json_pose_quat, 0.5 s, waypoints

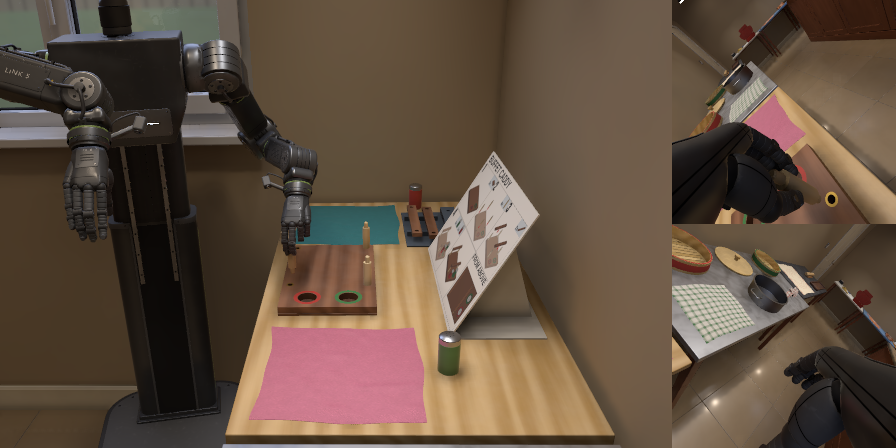R 571 13 328, 0 0 -100, 100 0 0, 81, tips 13 -10 103, 18 89 104, 3 90 105, -11 90 102, -24 88 86. L 260 335 109, 7 -1 -100, -97 24 -7, 11, tips 13 -27 104, 20 -51 105, 5 -51 105, -9 -35 47, -18 -35 43. Base. Camera 1558 217 700, -91 15 -38, 18 98 -2
{"right": {"position": [0.571, 0.013, 0.328], "rotation": [0.000, 0.707, 0.707, -0.002], "gripper": 0.081, "thumb": [0.013, -0.010, 0.103], "index": [0.018, 0.089, 0.104], "middle": [0.003, 0.090, 0.105], "ring": [-0.011, 0.090, 0.102], "little": [-0.024, 0.088, 0.086]}, "left": {"position": [0.260, 0.335, 0.109], "rotation": [0.024, -0.617, 0.786, -0.025], "gripper": 0.011, "thumb": [0.013, -0.027, 0.104], "index": [0.020, -0.051, 0.105], "middle": [0.005, -0.051, 0.105], "ring": [-0.009, -0.035, 0.047], "little": [-0.018, -0.035, 0.043]}, "base": [0.000, 0.000, 0.000]}

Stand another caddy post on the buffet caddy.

{"right": {"position": [0.570, 0.013, 0.328], "rotation": [0.000, 0.707, 0.707, -0.001]}, "left": {"position": [0.265, 0.326, 0.091], "rotation": [0.023, -0.596, 0.802, -0.026], "gripper": 0.000, "thumb": [0.013, -0.035, 0.102], "index": [0.019, -0.046, 0.104], "middle": [0.005, -0.047, 0.103], "little": [-0.018, -0.036, 0.043]}}
